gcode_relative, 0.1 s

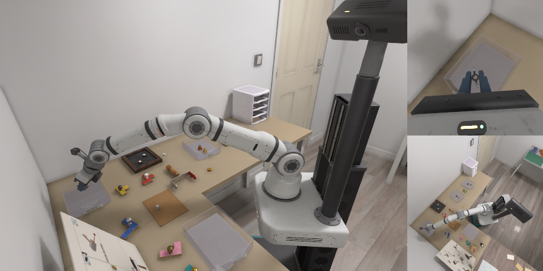R 898 115 893, 59 -6 -80, -10 -100 0, 17. Base. Camera 299 794 1489, 10 -88 -46, -99 -10 -4

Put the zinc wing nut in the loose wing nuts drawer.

G91 G1 X0.9 Y0.1 Z-2.6 A0.0 B0.0 C0.0 S0.2
